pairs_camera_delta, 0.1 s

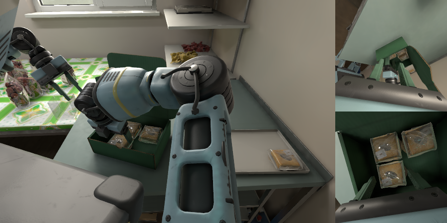R -184 94 618, 10 61 79, 95 17 -25, 87. L -341 -66 608, 55 76 35, 74 -64 22, 40. Base. Camera 503, -1 -80 -61

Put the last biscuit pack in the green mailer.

R: position x=+3 y=-39 z=-34 | L: position x=+0 y=+0 z=+0 | base forward=+0 left=+0 turn_left=+0.0
